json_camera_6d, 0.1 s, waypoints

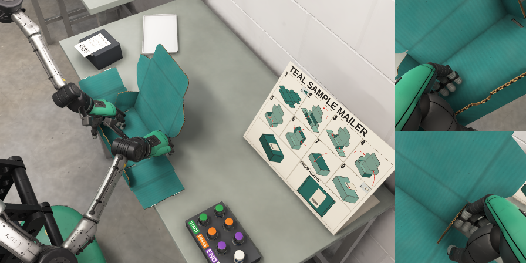R -137 60 1301, -12 42 90, 74 -56 36, 31, tips 15 24 125, 21 69 126, 4 70 125, -12 70 122, -27 72 109. L -296 -4 1403, -7 66 75, -85 35 -39, 76, tips 15 0 125, 22 -95 125, 3 -88 124, -13 -86 121, -27 -88 109. Base. Camera 1947, -1 -61 -79
{"right": {"position": [-0.137, 0.060, 1.301], "rotation": [-0.659, -0.710, 0.248, 0.743, -0.562, 0.364], "gripper": 0.031, "thumb": [0.015, 0.024, 0.125], "index": [0.021, 0.069, 0.126], "middle": [0.004, 0.070, 0.125], "ring": [-0.012, 0.070, 0.122], "little": [-0.027, 0.072, 0.109]}, "left": {"position": [-0.296, -0.004, 1.403], "rotation": [0.521, 0.664, -0.536, -0.851, 0.353, -0.389], "gripper": 0.076, "thumb": [0.015, 0.000, 0.125], "index": [0.022, -0.095, 0.125], "middle": [0.003, -0.088, 0.124], "ring": [-0.013, -0.086, 0.121], "little": [-0.027, -0.088, 0.109]}, "base": [0.000, 0.000, 0.000]}

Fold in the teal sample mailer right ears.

{"right": {"position": [-0.143, 0.038, 1.327], "rotation": [-0.765, -0.559, 0.319, 0.644, -0.660, 0.387], "gripper": 0.031, "thumb": [0.015, 0.023, 0.124], "index": [0.021, 0.068, 0.125], "middle": [0.004, 0.069, 0.125], "ring": [-0.012, 0.070, 0.122], "little": [-0.027, 0.072, 0.109]}, "left": {"position": [-0.302, 0.005, 1.414], "rotation": [0.523, 0.668, -0.529, -0.844, 0.320, -0.430], "gripper": 0.074, "thumb": [0.015, -0.001, 0.124], "index": [0.021, -0.090, 0.126], "middle": [0.004, -0.090, 0.126], "ring": [-0.013, -0.086, 0.121], "little": [-0.027, -0.088, 0.109]}, "base": [0.001, 0.000, 0.000]}
